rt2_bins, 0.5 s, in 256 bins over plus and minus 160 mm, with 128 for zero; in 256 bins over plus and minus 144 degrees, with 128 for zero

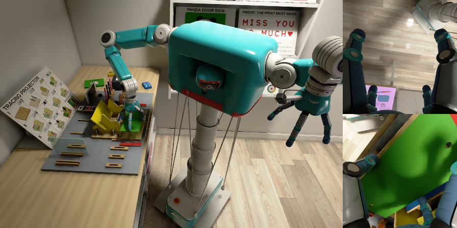R 250 -330 91, 0 -1 -100, 58 -81 0, 96, tips 0 -52 124, 98 0 106, 0 57 124, -101 0 103. L 265 390 464, 0 0 -100, 0 -100 0, 126, tips 0 73 123, 73 0 123, 0 -73 123, -73 0 123. Base. Camera 829 377 862, -61 -47 -63, -62 78 2

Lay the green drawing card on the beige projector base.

0 127 127 112 128 128 128 91 128 128 128 128 128 128 128 128 128 128 128 128 128 128 128 128 128 128 0 128 128 128 128 128 128 128 128 128 128 128 128 128 128 128
